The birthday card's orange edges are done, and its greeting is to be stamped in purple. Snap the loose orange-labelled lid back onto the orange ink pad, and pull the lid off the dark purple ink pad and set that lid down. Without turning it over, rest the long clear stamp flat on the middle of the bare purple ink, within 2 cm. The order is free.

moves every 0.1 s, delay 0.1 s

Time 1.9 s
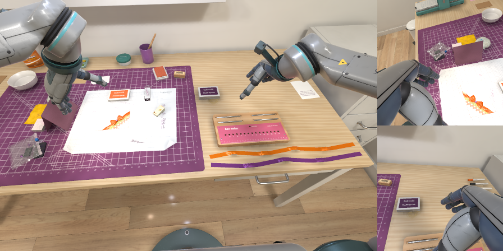C554 R549600359457590508539510592093t515490622i521603619m504605623r487605619l472601598e616545264 L432586338517590540590469530093t515510622i521397619m504395623r487394619l472398598e396535256

hold
Lm500501500
Li498500500m500515501r500508502l500502501
Li496500500m500539494r500536501l501519507
Li495500500m501558477r501558485l504543503
Lm502552465r503562465l509561482
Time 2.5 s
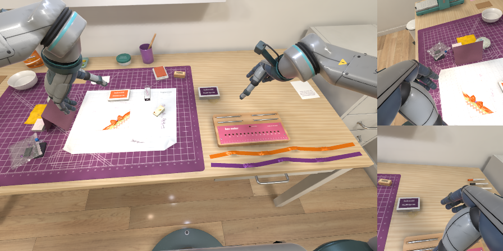C554 R549600359457590508539510592093t515490622i521603619m504605623r487605619l472601598e616545264 L432586338517590540590469530081t515510622i518397619m504432618r487427621l473417605e396535256

Lm502531470r504541461l509550468
Li499500500m501512483r503518471l507528470
Lm501504493r501503488l503508483
Lr500501495
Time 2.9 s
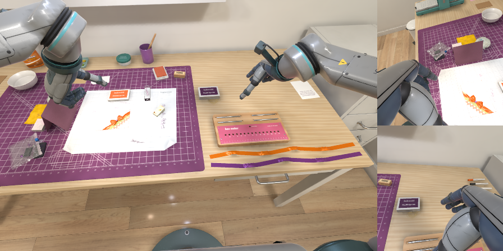C554 R549600359457590508539510592093t515490622i521603619m504605623r487605619l472601598e616545264 L432586338517590540590469530065t515510622i516397619m506463588r491468581l481467574e396535256

Rm500499500
Ri498500500m500485501r500493502l500498501 Lr500501497l501500498
Ri496500500m500461494r500464501l501481507
Ri495500500m501442477r501441485l504457503
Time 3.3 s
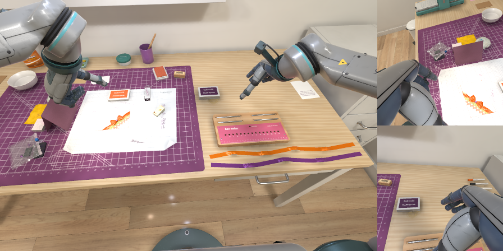C554 R549600359457590508539510592091t515490622i519603619m504590624r487595622l472597601e616545264 L432586338517590540590469530065t515510622i516397619m506464587r491468579l482468571e396535256

Rm502447465r503438464l509439482
Rm502469470r505460461l509450468
Ri499500500m501488483r503483471
Rm501497493r501497489l503492483
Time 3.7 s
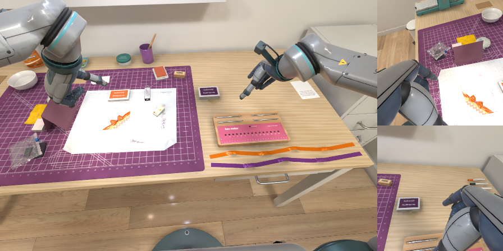C554 R549600359457590508539510592065t515490622i516603619m506538589r491533584l480534578e616545264 L432586338517590540590469530065t515510622i516397619m506464587r491468578l482468570e396535256

Rt500501500i500499500r500498494 Lt500499500i500501500
R501497505502501500500t500505500i500496501l501499497 L503500503501502500500t500495500i500504501
R503493513505502501500r500499497 L508499507502505500500
R505488524509503502500t500505500l501500499 L514499513504510500500t500495500
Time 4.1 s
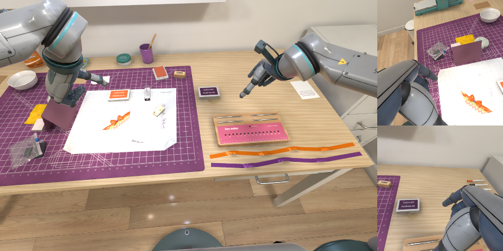C554 R550599362456589512540507591059t515494622i516600619m506537587r491531579l481532571e615545264 L434586339519589541591469527059t515506622i516400619m506464587r491468578l482468570e397535257

R507483534513504503500t500504500 L520498518506514499500t500496500
R506478540516504504500 L524498521507516499500
R505475541518503504500t500501500i500502499 L525498522507517500500t500499500i500498499
R503473540518501505500t500513501i500490503m500499498r500499498l501500498 L525498522508517500500t500487501i500510503m500501498r500501498l501500499
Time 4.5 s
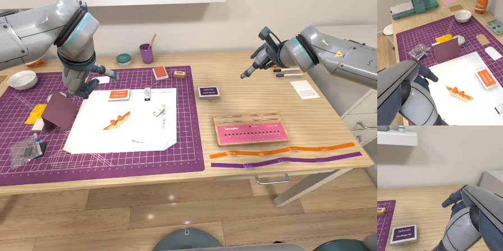C554 R552590379453582533544490589055t515498622i516600619m506537587r491531578l482532571e613545269 L444585348529585543594467503055t515502622i516400619m506464587r491468578l482468570e398536261

R501472539518500506500t500501500i500499501m500499500r500500499l501500500 L525498523508517499500t500499500i500501501m500499500r500500499l501500500
R497472537518497506500 L525499523508517499500m500500501
R493471535517494505500t500501500i500497501m500500501l500500501 L525500524508517499500t500499500i500503501m500500501
R488474530515491505500t500497499i499500500 L525501523508517499500t500503499i499500500m500500501l500500501
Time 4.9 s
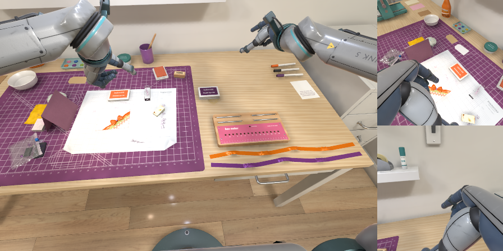C554 R550577396445567549542471586051t515500622i516597621m506536587r491531578l482532570e609546275 L455585358540580544591468475051t515500622i516403621m506464587r491468578l482468570e400538266

R484477527513488505500 L525502523508518499500
R480485521509486504500 L525502523508517499500
R476493516505485503500t500498500i500501500 L524503522507516499500t500502500i500499500
R477498513502484501500e452460516 L523503522507516499500
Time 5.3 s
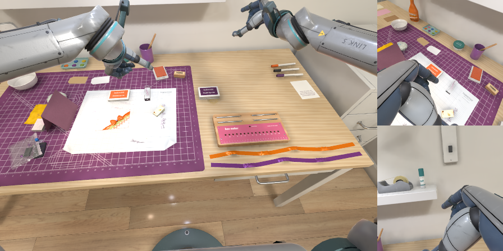C554 R541571405431557544526462589052t515499622i515596621m506536587r491531578l482532570e600542283 L467586367552575541582471450053t515501622i515404621m506464587r491468578l481468570e402541272

R480502509499484499500e443462517 L523504523508517499500
R482511504494485496500 L524505523508518499500
R485519501490487494500 L525506523508517499500
R490526499487489493500 L527507525508517499500
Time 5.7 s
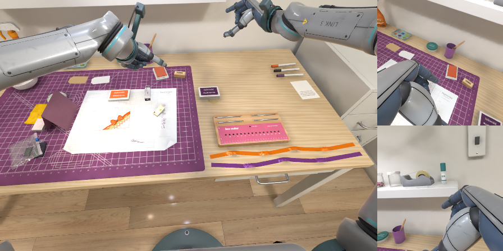C554 R533576406426563523503469595053t515498622i515596621m506536587r491531578l482532570e580532290 L478588377562571534565477428053t515502622i515404621m506464587r491468578l481468570e405546278

R494528499486492492500 L526508525508517499500
R497529498485495491500 L525508524508517499500
R500528497485497491500 L525509524508518499500
R502523498488499492500 L526510524508518499500
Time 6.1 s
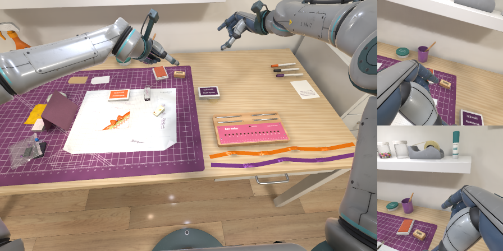C554 R532588405434575501492491599053t515498622i515596621m506536587r491531578l482532570e569535296 L490591387571567524544485411053t515502622i515404621m506464587r491468578l481468570e410552286

R503517499491499494500 L526510525508517499500
R502511499495500496500 L525510525508516499500
R501505499498500498500 L525510524508516499500
L521509520506514500500
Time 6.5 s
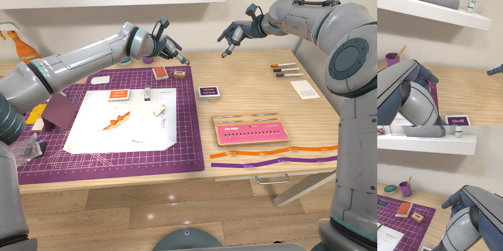C554 R533594404439579494491500600053t515498622i515596621m506536587r491531578l482532570e565538298 L501595397576564512520495402053t515502622i515404621m506464587r491468578l481468570e420563295

L515507515505510500500
L510504509503506499500
L504502504502503499500
hold
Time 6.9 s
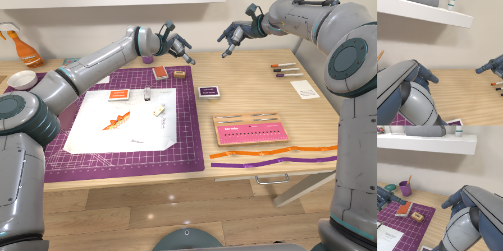C554 R533594404439579494491500600053t515498622i515596621m506536587r491531578l482532570e565538298 L506597401577563507509500400053t515502622i515404621m506464587r491468578l481468570e426569298

hold
hold
R500501500 L500501500
R500505500e498505500 L500505500e500507500
R500512500e498512500 L500511500e500513500
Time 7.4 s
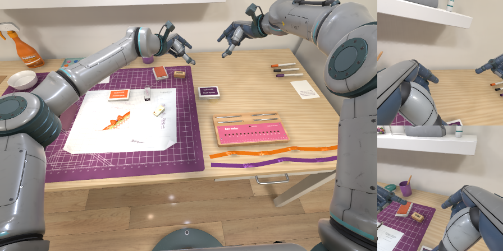C554 R533594404439579494491500600053t515498622i515596621m506536587r491531578l482532570e565538298 L506597401577563507509500400053t515502622i515404621m506464587r491468578l481468570e426570298

R500518501e499518500 L500518501e500518500
R500522501e500521501 L500522501e500521500
R500526500e501522501 L500527500e500523500
R500525500e501522500 L500525500e500522500
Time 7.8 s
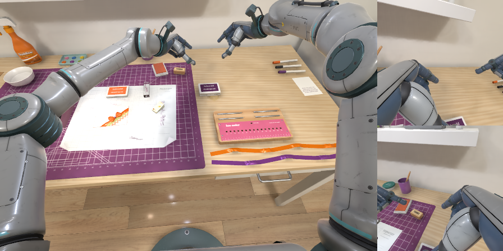C554 R533595404439579494491500600053t515498622i515596621m506536587r491531578l482532570e565539299 L506598401577563507509500400053t515502622i515404621m506464587r491468578l481468570e426571298

R500521500e500520500 L500520500e500521500
R500520500e500520500 L500519500e500520500
R500520500e500520500 L500521500e500520500
R500519500e500520500 L500519500e500519500
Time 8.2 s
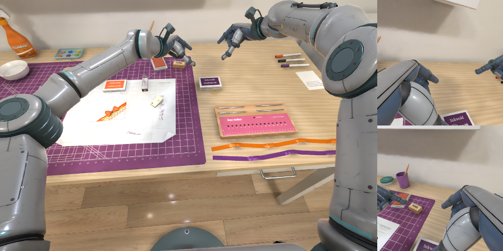C554 R533596404439579494491500600053t515498622i515596621m506536587r491531578l482532570e565539299 L506599401577563507509500400053t515502622i515404621m506464587r491468578l481468570e426572298

R500520500e500520500 L500520500e500521500
R500520500e500520500 L500520500e500520500
R500520500e500520500 L500520500e500520500
R500519500e500520500 L500519500e500520500
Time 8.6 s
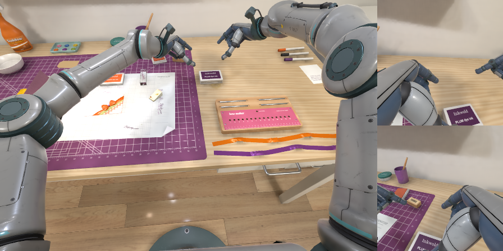C554 R533596404439579494491500600053t515498622i515596621m506536587r491531578l482532570e565540299 L506599401577563507509500400053t515502622i515404621m506464587r491468578l481468570e426572298

R500519500e500520500 L500520500e500520500
R500520500e500521500 L500521500e500520500
R500521500e500521500 L500521500e500521500
R500519500e500520500 L500519500e500520500
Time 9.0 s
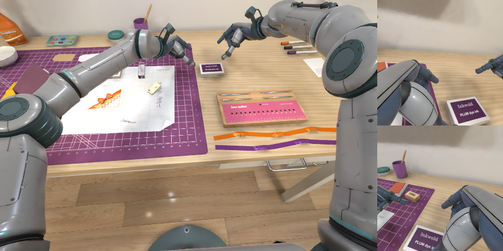C554 R533595404439579494491500600053t515498622i515596621m506536587r491531578l482532570e565539299 L506599401577563507509500400053t515502622i515404621m506464587r491468578l481468570e426571298

R500515500e499519499 L500515500e500518500
R500509500e499513499 L500509500e500512500
Le500506500
hold
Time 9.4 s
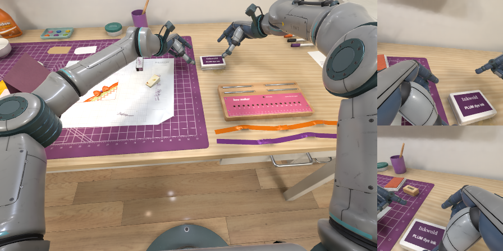C554 R533594404439579494491500600053t515498622i515596621m506536587r491531578l482532570e565538298 L506597401578563507509500400053t515502622i515404621m506464587r491468578l481468570e426570298

hold
hold
R494507500500500497500t500501500i500499500 L507504501499500504500t500499500i500501500
R488513499500501494500 L515507502499501507500
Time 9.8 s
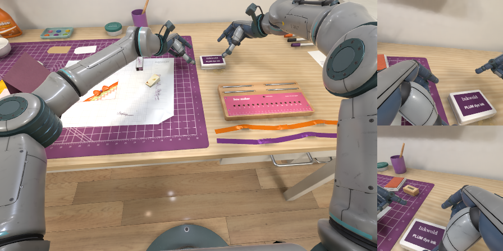C554 R533594404439579494491500600053t515498622i515596621m506536587r491531578l482532570e564538299 L506597402577563507509500400053t515502622i515404621m506464587r491468578l481468570e427569299

R483518498501501492500 L520509502500501508500
R482520498501501491500 L520511503500500508500
R485518499500500494500 L515513502500500506500
R490516500500500497500 L510515501500500503500
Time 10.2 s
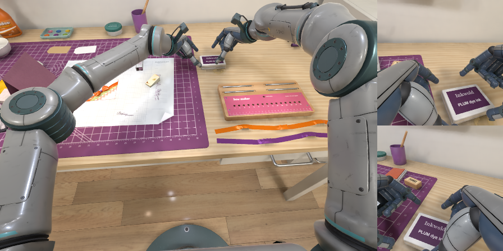C554 R526602403449586496492500600051t515499622i515595621m506536587r491531578l482532570e557537299 L514602402569572506508500400051t515501622i515405621m506464587r491468578l481468570e436568301

R494514500 L505516501
R496512499 L503514500
R498507500 L502508500500500500500
hold
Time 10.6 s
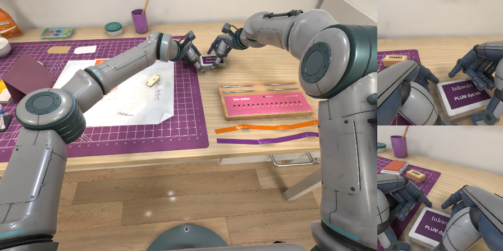C554 R523607403450587496492500600051t515499622i515595621m506536587r491531578l482532570e556538300 L516607403568573506508501400052t517501622i515405621m506464587r491468578l481468570e438570301

hold
R500501500 Lt497500500
hold
Lt496500500
hold
